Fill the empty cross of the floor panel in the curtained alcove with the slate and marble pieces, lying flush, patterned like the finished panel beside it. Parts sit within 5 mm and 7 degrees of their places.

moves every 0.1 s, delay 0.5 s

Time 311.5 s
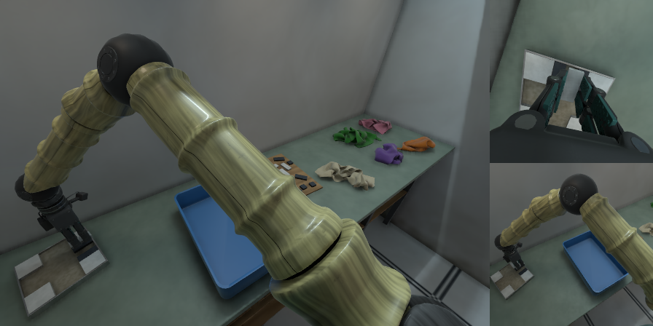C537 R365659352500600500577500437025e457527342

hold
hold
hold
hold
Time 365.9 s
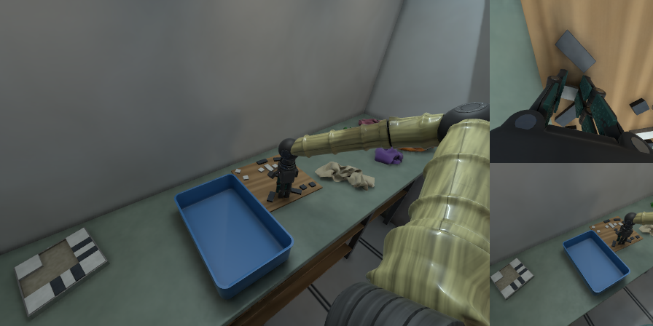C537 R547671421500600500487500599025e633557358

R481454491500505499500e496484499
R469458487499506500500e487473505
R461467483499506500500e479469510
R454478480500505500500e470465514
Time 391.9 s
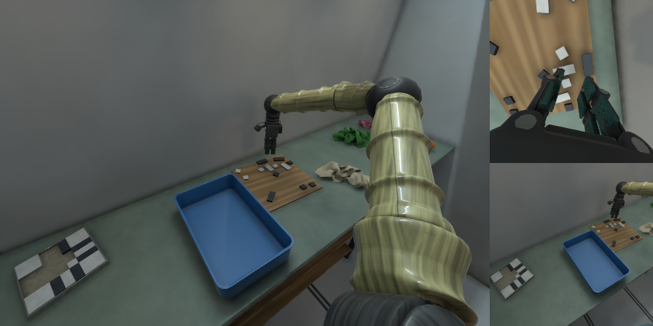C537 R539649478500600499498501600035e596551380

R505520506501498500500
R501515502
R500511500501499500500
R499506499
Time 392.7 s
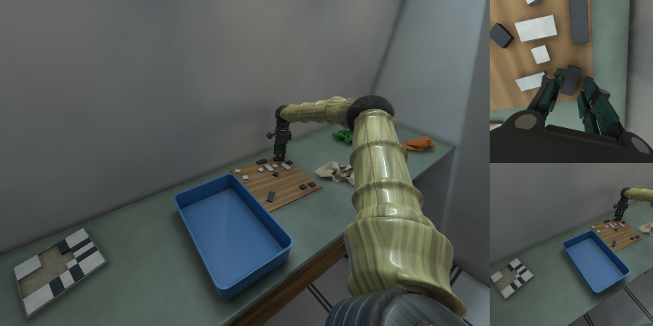C537 R551667489500600500491500600035e588563384

hold
R500499499
hold
hold
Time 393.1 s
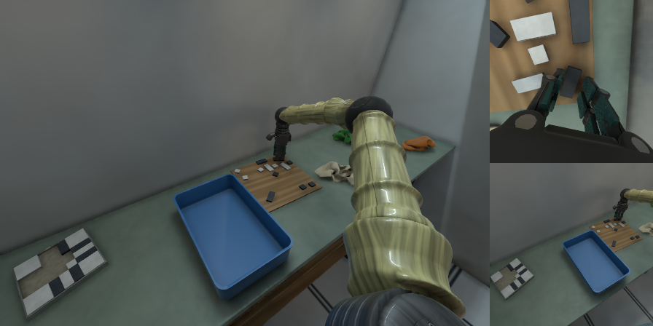C537 R550668489500600500491500600035e588563384

R500500499
hold
hold
hold
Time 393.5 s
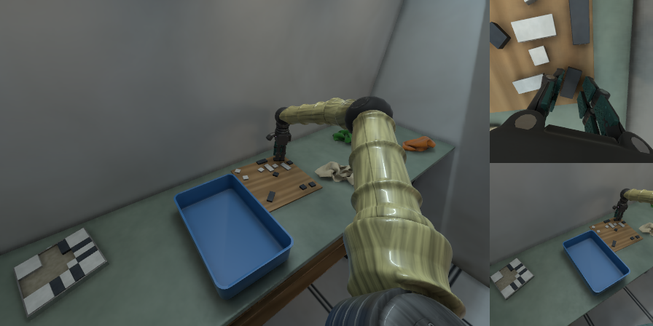C537 R551668490500600500491500600035e589563385

hold
R500501498
R500503498
R500505498
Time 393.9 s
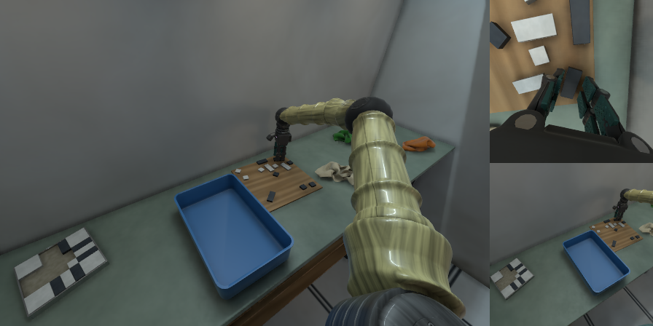C537 R551668490500600500491500600035e589563385

R499505499
R499504499e500507502
R500502500
R501501499
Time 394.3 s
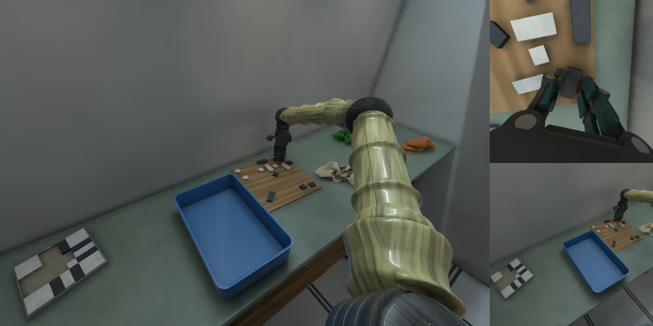C537 R551669489500600500491500600035e589564385

hold
R499499499500500500485
hold
R499499499
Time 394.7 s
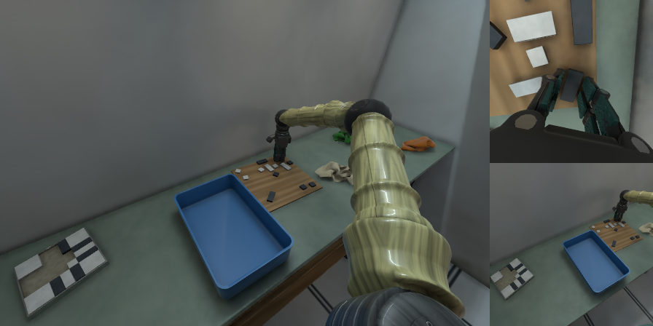C537 R551671489500600500491500600035e589566385

hold
hold
hold
hold
R500499500500500500494
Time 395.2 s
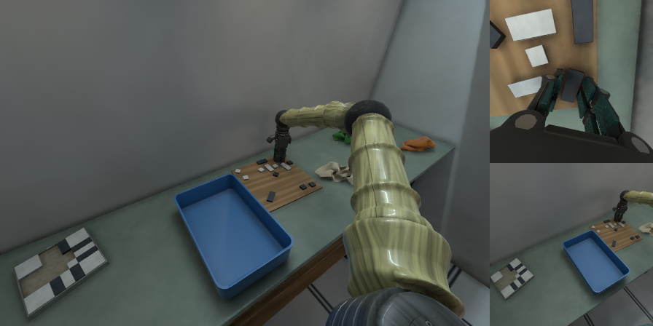C537 R551671489500600500491500600035e589566385

hold
hold
hold
hold
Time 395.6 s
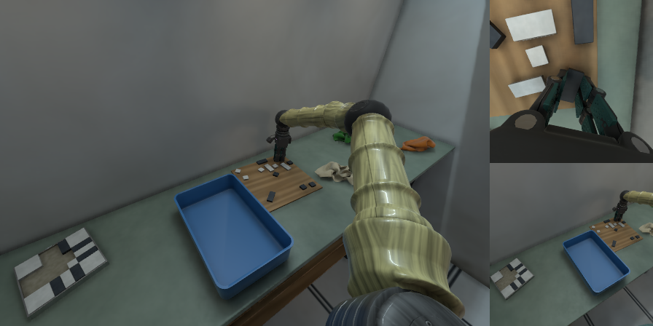C537 R551671489500600500491500600025e589566385

hold
R499499499
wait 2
R499494499
R499489499
R499483499
R497479497500499499500
R493473494500498499500
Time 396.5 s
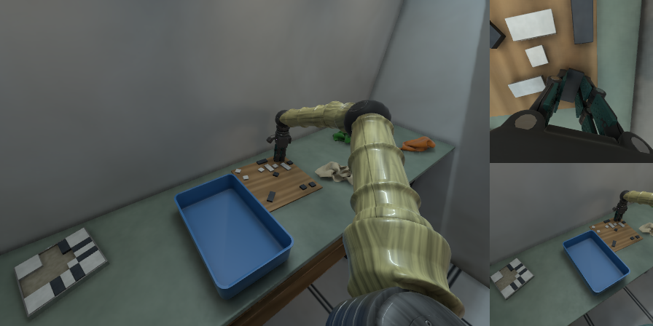C537 R551671489500600500491500600025e589566385

R488471490500497500500
R481470484500497500500
R474470478500497500500e510483493
R466473472500496500500e509484493
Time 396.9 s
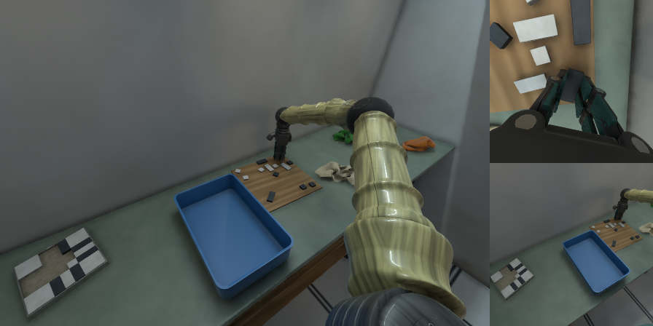C537 R551666489500600500490500600025e589564384

R461477468499496500500e506486494
R458480465499496500500
R456484464499496500500
R455489464499495500500
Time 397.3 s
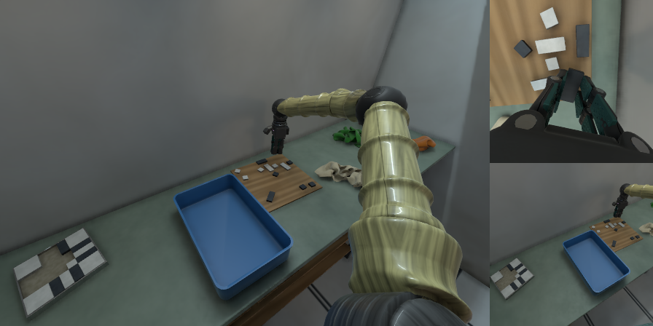C537 R542653482500600501486499599025e593554380

R455491464499495500500e494490499
R457493465500496500500e493492500
R459495466500496501500e490490501
R459497465499496501500e486489502
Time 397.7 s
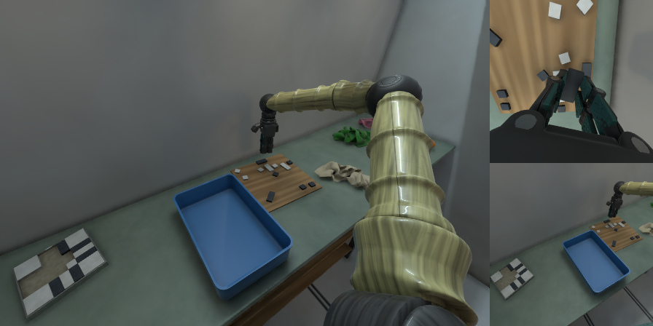C537 R528645470500600501480499598025e595548378

R456497464499496501500e483490503
R454497463499495500500e480489503
R455497463500495500500e477490504
R456498464500496500500e476491504
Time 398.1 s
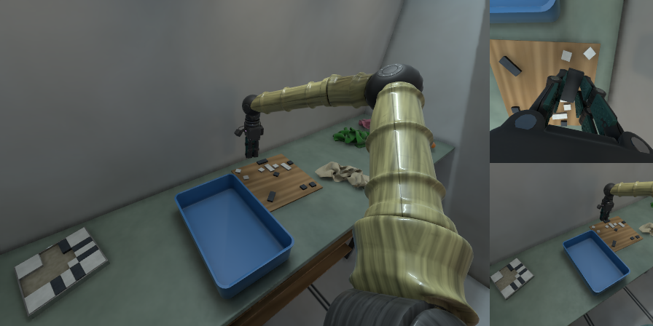C537 R507641454501600501473499596025e592540379

R456500465499496501500e474491504
R456500465499495501500e472491504
R455499463500495500500e470491503
R456499463500496500500e468492503
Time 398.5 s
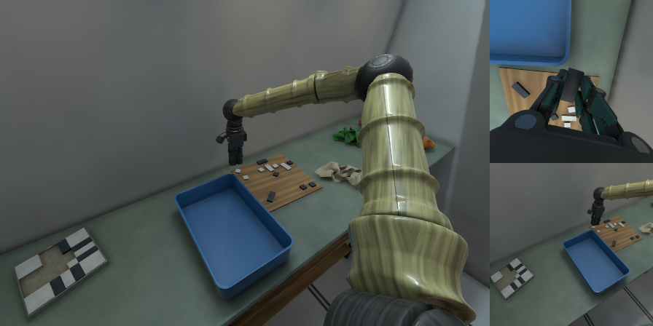C537 R489640438501600501466500594025e583536380

R456500464500496500500e466493503
R456500464499495501500e465493502
R456499464499495501500e464493501
R457499464500496500500e463494500
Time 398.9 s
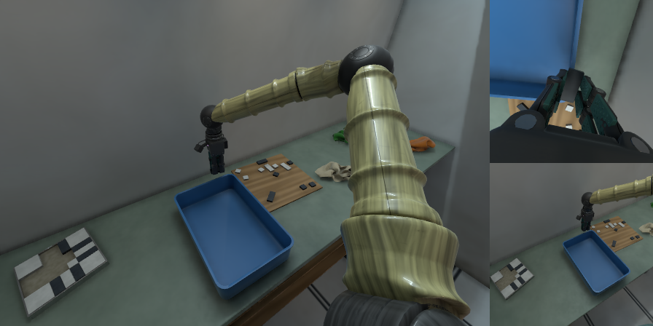C537 R472640424500600500461500592025e574532381

R456499464500496500500e461495499
R456500464500496500500e460495497
R456499464500495501500e460495496
R457499464500495501500e460497495
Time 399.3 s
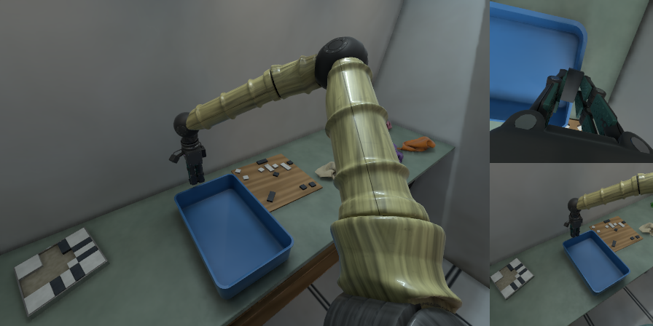C537 R450640407500600500454500589025e555528382

R457499464500496501500e459498494
R457500464500496500500e458500493
R456500464500495500500e457500492
R456500464500496500500e457501490
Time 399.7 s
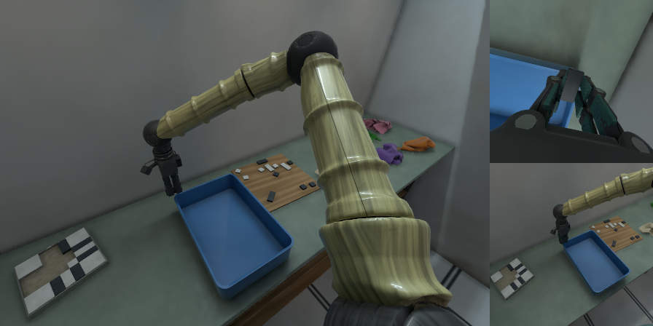C537 R431640391500600500448500585025e537525381

R456500464499496501500e458501488
R457501465499495501500e458504487
R457500465500495501500e458505486
R457502464500496500500e458507485
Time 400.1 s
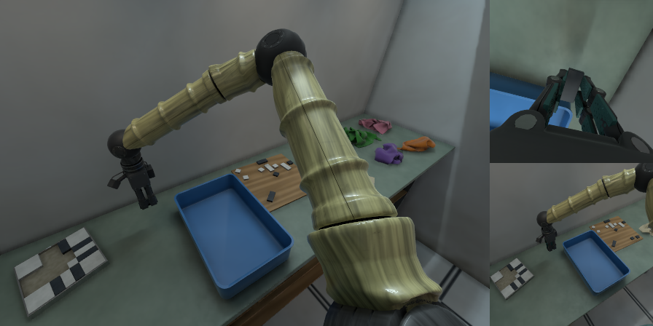C537 R413640376501600500442500582025e518525378

R457503464500496500500e458508484
R457505465500496501500e458510482
R457507465500496501500e459510480
R457509464500495501500e458514479
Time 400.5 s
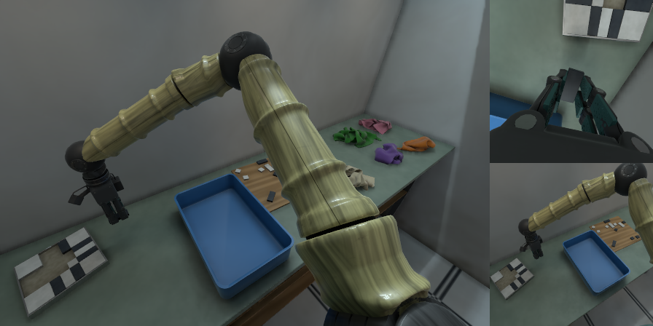C537 R394640360500600500437500578025e499526372

R457511465501495501500e459516478
R458515466500496501500e460520478
R460519467500496501500e460522476
R465524471500496500500e464524477
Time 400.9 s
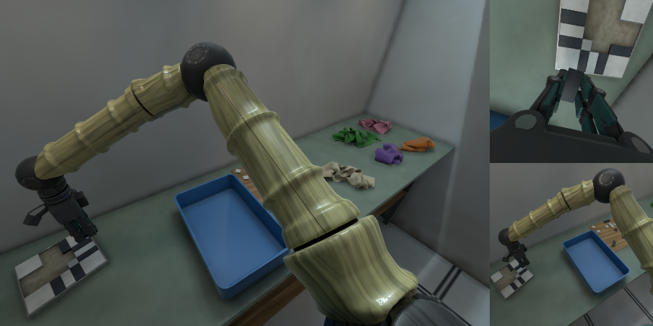C537 R375642345501600500432501574025e480531364

R470528475500496500500e468526479
R479529483500497501500e478523486
R487527490501498501500e486521492
R495521496501498501500
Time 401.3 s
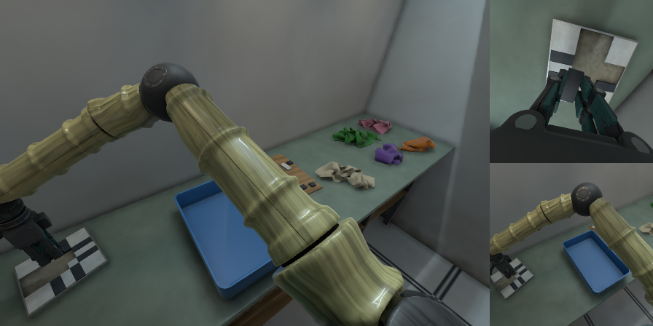C537 R359648332500600500428501569025e467537356

R498516499
R500509500
R500505500
hold
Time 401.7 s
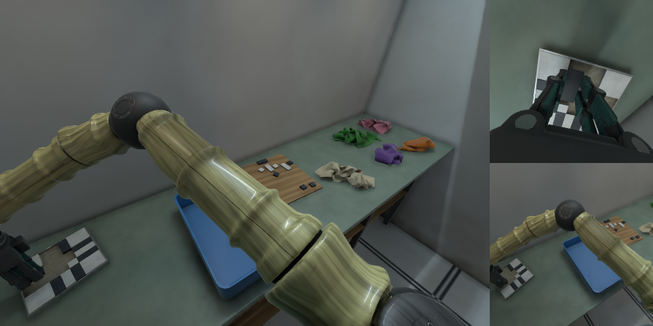C537 R347661321501600500424501565025e451550347

hold
hold
hold
hold
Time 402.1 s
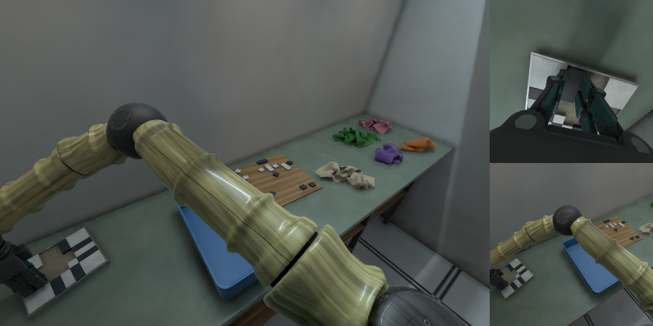C537 R346666321500600500424500564025e450553346

R501500500
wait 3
R500502500
R500503500
R500504499
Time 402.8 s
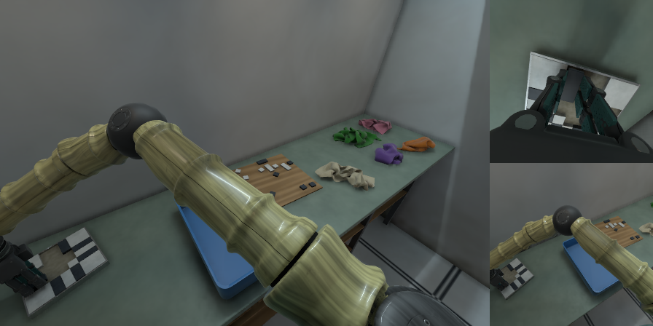C537 R346666321500600500424500564025e450553346

R500503499
R501502499
R501500498
R501500498
R500501499
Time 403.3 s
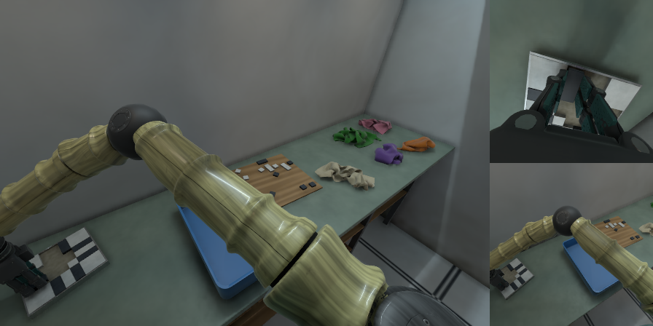C537 R346667321500600500424500564025e450554346

R500501500
hold
hold
R500500500500500500510
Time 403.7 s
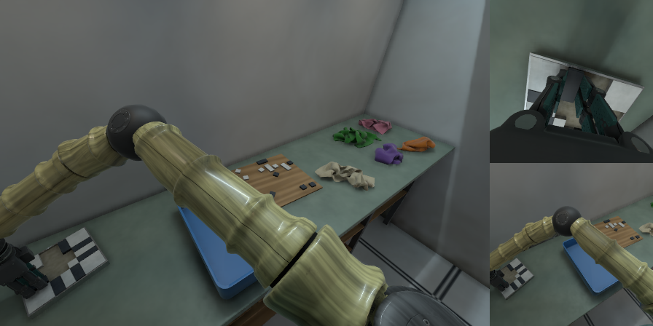C537 R346668320500600500424500564025e450554346

hold
R500499500
R501497500
R501493500
R501489500
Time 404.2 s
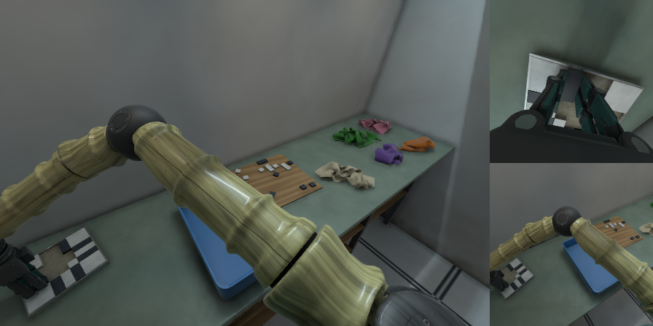C537 R346668320500600500424500565025e450554346

R503482502
R508474506e512484508
R517468514e521479515
R527467522e530474520
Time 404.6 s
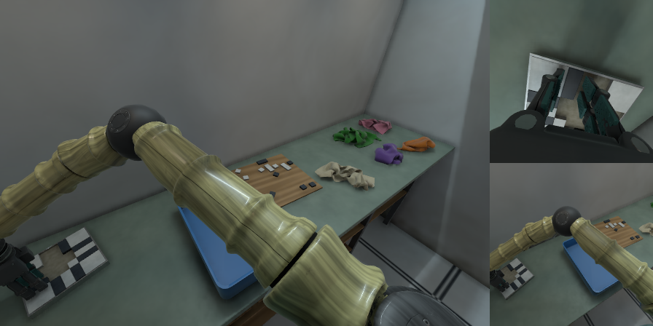C537 R346668321500600500424500564035e450553346

R535470528e536473524
R540475532e540476526
R542482534499501499500e542480525
R542486535e543484524
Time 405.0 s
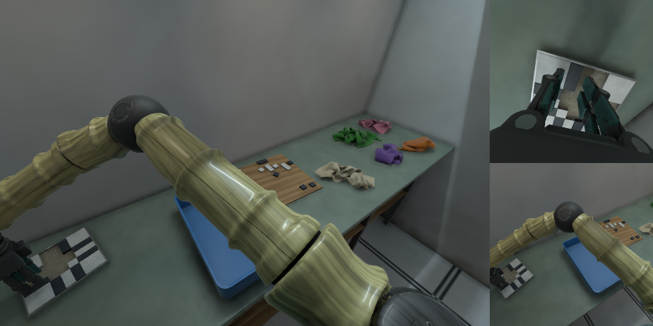C537 R348660322500600501424500564035e453548348

R543489535e543487523
R544491536500501500500e544488522
R544494535e544491521
R544495535e544492519
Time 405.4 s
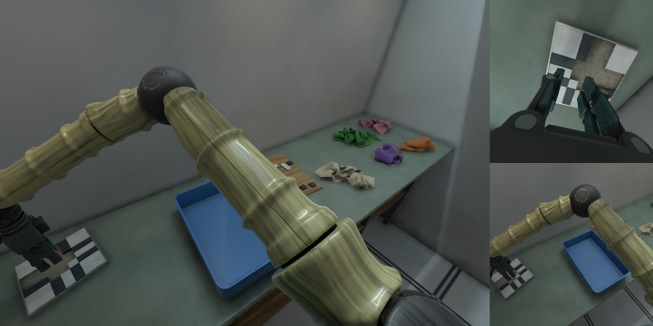C537 R364646335499600501424499565035e472535360

R544497535e543494517
R544497535e544497516
R544498536500501499500e544498514
R544499536e544500513
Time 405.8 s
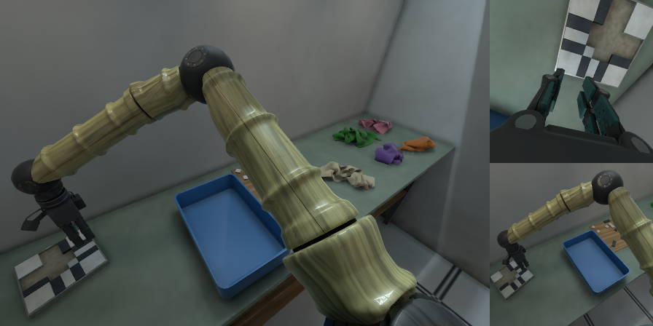C537 R383642350499600500425499566035e492529370

R544499535e544500511
R544500535e544500509
R544499535501501499500e544502508
R544500535e543503507
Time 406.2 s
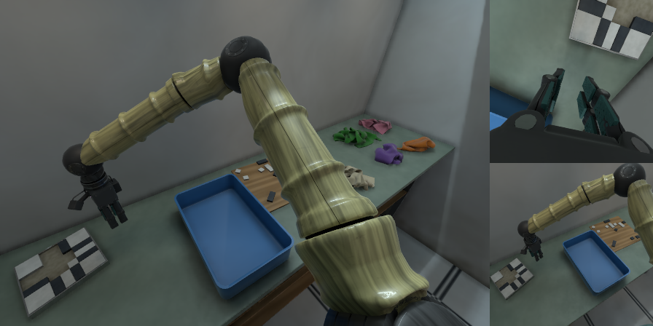C537 R400640363499600500425499566035e507527375

R543500535e542503505
R543500535e543505504
R543500535500501500500e542505502
R544499535e541506501
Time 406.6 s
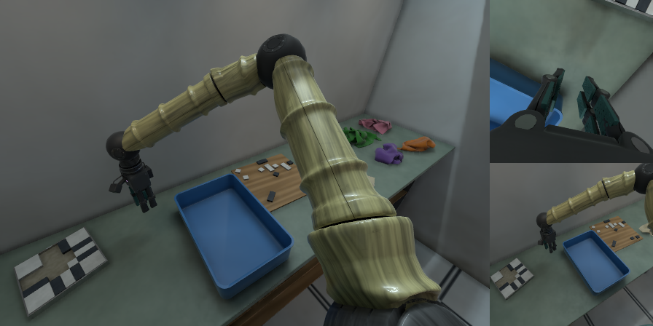C537 R421640381499600500425500566035e532528381

R544499535e540507500
R544500535e538508499
R543500535500501499500e536508498
R544500535e535509497
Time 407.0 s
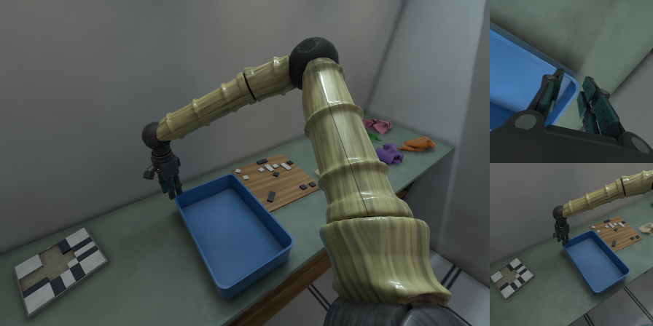C537 R438640394500600500426500567035e546529383

R543499534e534509496
R543499535e532509495
R544500535e530510495
R544501535501501500500e528510495
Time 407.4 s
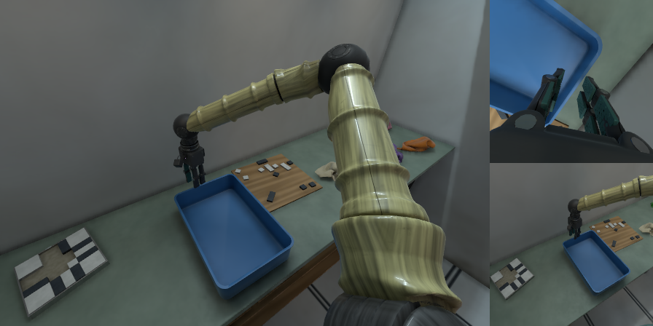C537 R460640412499600500426500568035e568534383

R543501535e526510495
R543502535e522511496
R543505534500501499500e520512496
R543509534e517513497
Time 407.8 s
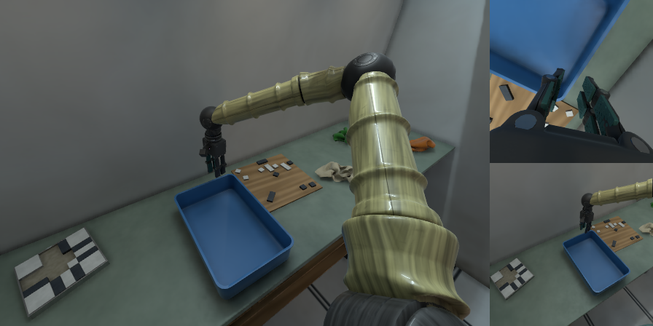C537 R479640427500600499427500568035e582538381

R542514533e514514498
R540519532e510515500
R535525529e506517502
R529531524501501499500
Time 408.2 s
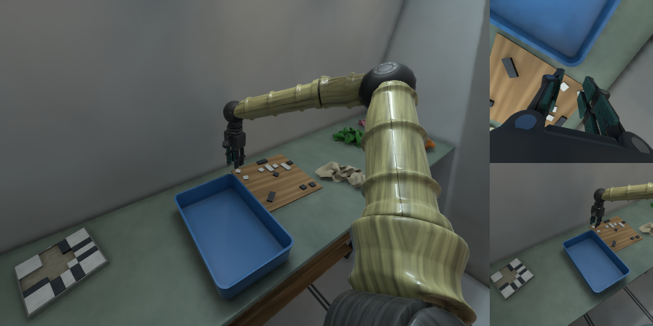C537 R498641443499600500427500569035e593543379

R521534517
R512532509
R505526504
R501518501
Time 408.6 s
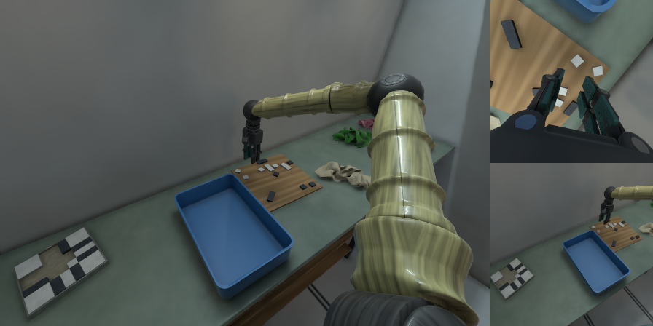C537 R514647456500600499428500569035e597548379

R500511500
R500506500
hold
R499500499
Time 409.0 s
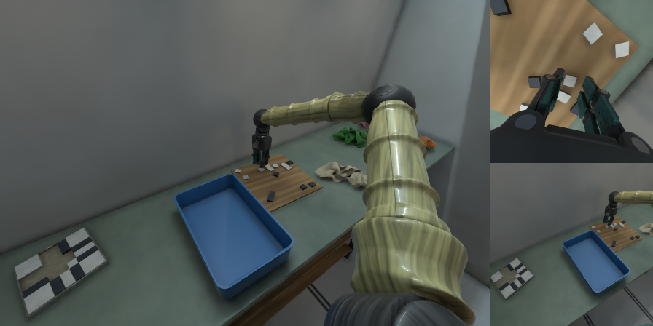C537 R524662464500600499428501570035e595556381

hold
hold
hold
hold
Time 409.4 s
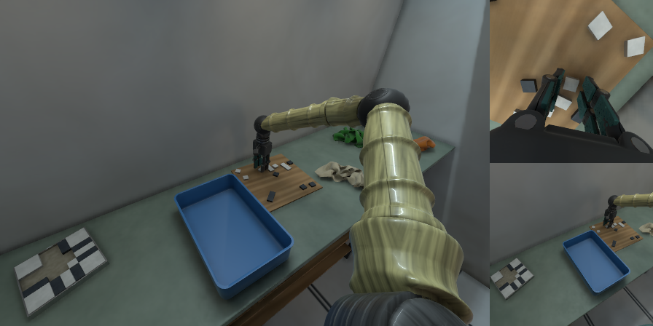C537 R525667464500600500429500570035e594557382

hold
R499499499
R499499498
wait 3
R500502500
R500505500500501500500
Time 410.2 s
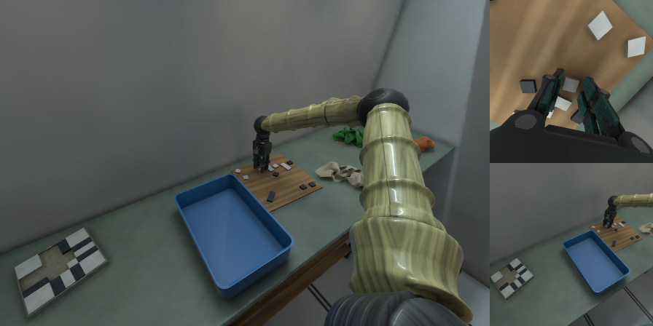C537 R524667464500600500429500570035e594557382

R500506500
R499505499e501504500
R499503499e502505500
R500502500e501503500
R500501500
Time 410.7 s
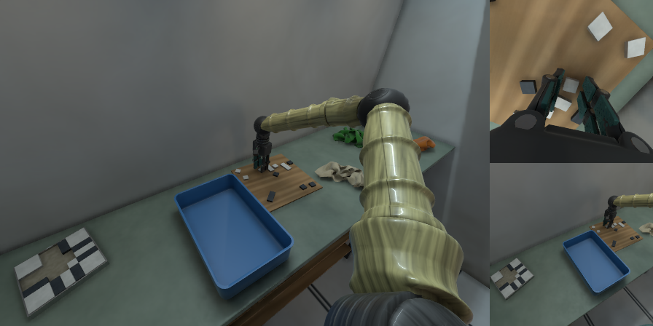C537 R525668464500600500429500570035e594557382

hold
R499499499500500500485
hold
hold
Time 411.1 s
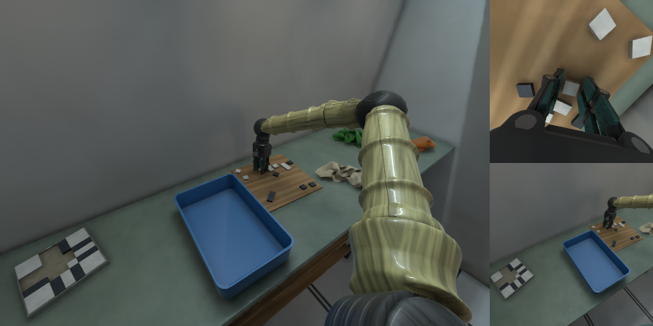C537 R524670464500600500429500571035e594559382

R500500499
hold
R500500499500500500494
hold
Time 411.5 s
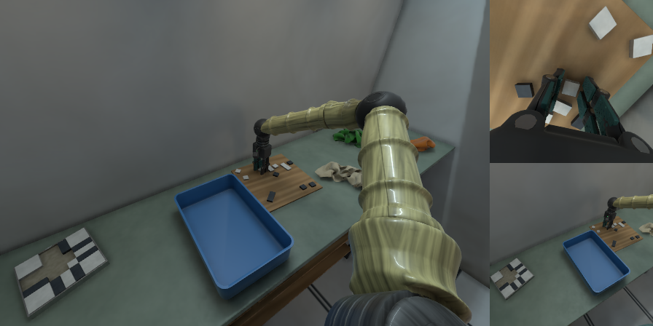C537 R524671464500600500429500571026e594559382

hold
R500493499
R499486499
R497475498
R494466496
R485460490500499500500
R476458483e502483495
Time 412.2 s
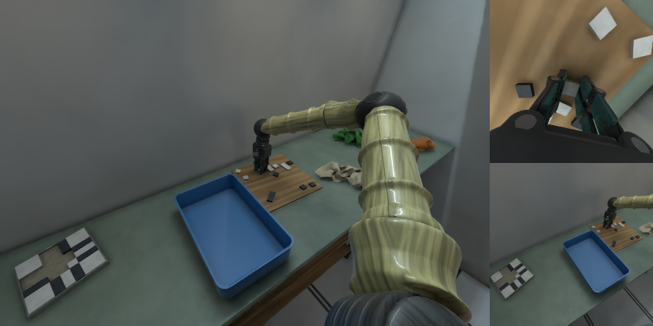C537 R525670464500600500429500571025e595558382

R467463477e497484497
R461471473e492484499
R457479472500499500500e485484502
R455485471e481485503
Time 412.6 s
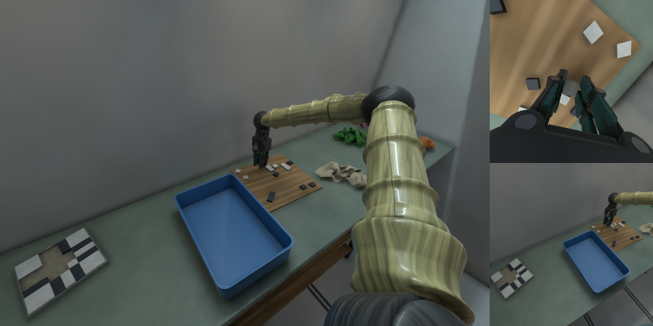C537 R521657462500600500429500570025e596552380

R454489469e479487504
R453493468e476489505
R454496469499499500500e474489505
R454498469e472490505
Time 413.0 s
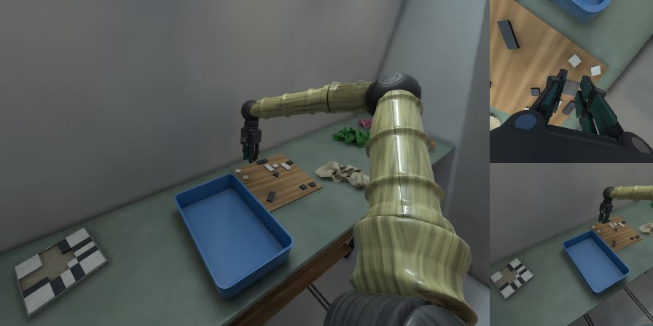C537 R506644451500600501428500570025e593545379

R454499469e471491505
R454499468e469492505
R453499468500499501500e467492504
R453499468e465492503
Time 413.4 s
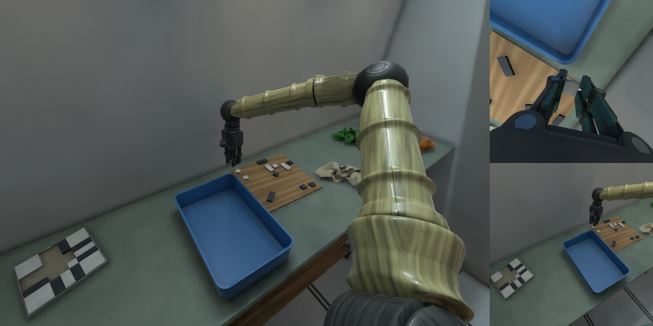C537 R488641440500600501428500569025e586541381

R454500468e464493503
R454499469e463494502
R454500469500499500500e461494501
R454500469e460495500
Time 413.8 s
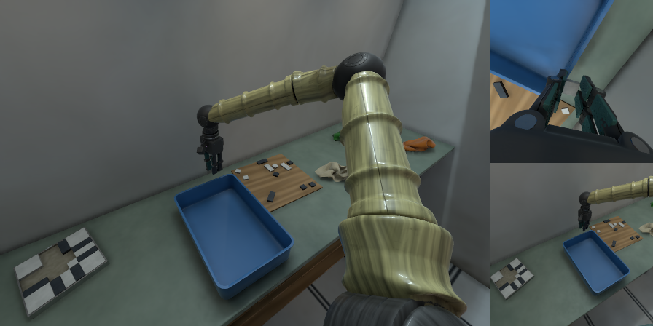C537 R466640425500600500427500568025e569536383

R454499469e460495498
R455499469e460497497
R454499469500499501500e459497496
R453499469e458498495
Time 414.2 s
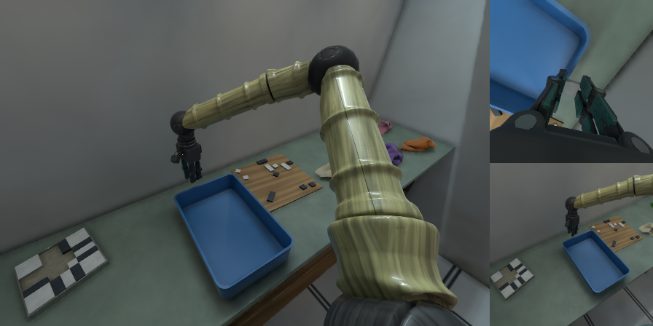C537 R449640413500600500427500568025e557533384

R454500468e458499493
R455500468e457500492
R455500469500499500500e457502491
R454501469
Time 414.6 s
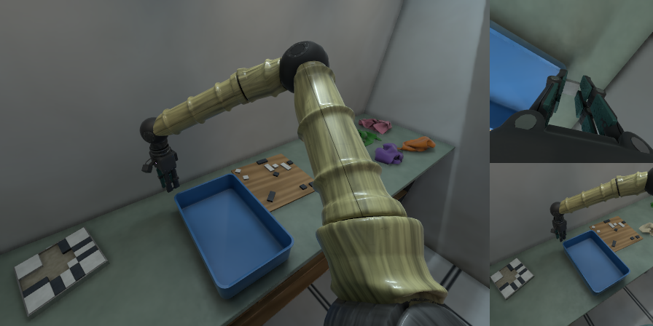C537 R429640399501600500426500567025e538531383

R454503469
R454503469500499501500e458506487
R455504469e459510487
R455506469e458510484
